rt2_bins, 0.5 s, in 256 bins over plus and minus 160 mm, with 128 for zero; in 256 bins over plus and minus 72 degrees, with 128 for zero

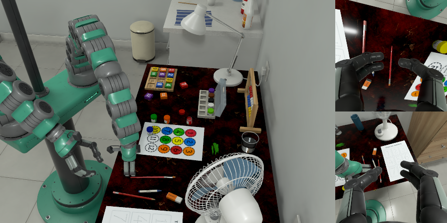R 599 -281 1019, 69 16 -71, 22 -97 0, 40, tips 0 -29 145, 12 28 147, -12 28 147. L 598 -107 819, 0 0 -100, -55 84 0, 28, tips 0 23 129, 12 -22 130, -12 -22 130. Camera 1146 -693 1826, -40 63 -67, 84 54 0

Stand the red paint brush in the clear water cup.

0 128 128 128 128 128 128 174 128 128 128 128 128 128 128 128 128 140 136 124 128 128 128 198 128 128 128 128 128 128 128 128 128
